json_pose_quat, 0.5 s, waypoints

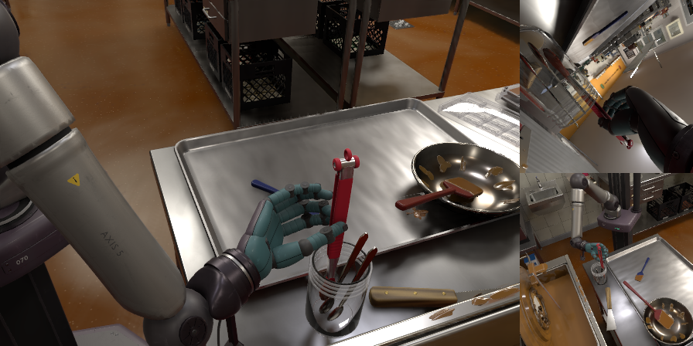R 570 189 184, 72 65 24, -63 76 -14, 7, tips 18 42 124, 22 64 123, 6 62 119, -12 76 122, -28 78 109. Camera 729 -242 611, -43 67 -61, 84 55 1
{"arm": {"position": [0.570, 0.189, 0.184], "rotation": [0.755, -0.262, 0.557, 0.225], "gripper": 0.007, "thumb": [0.018, 0.042, 0.124], "index": [0.022, 0.064, 0.123], "middle": [0.006, 0.062, 0.119], "ring": [-0.012, 0.076, 0.122], "little": [-0.028, 0.078, 0.109]}}

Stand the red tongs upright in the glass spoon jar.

{"arm": {"position": [0.570, 0.190, 0.174], "rotation": [0.754, -0.263, 0.558, 0.225], "gripper": 0.000, "thumb": [0.016, 0.051, 0.119], "index": [0.022, 0.059, 0.120], "middle": [0.006, 0.058, 0.116], "ring": [-0.012, 0.077, 0.122], "little": [-0.028, 0.080, 0.109]}}
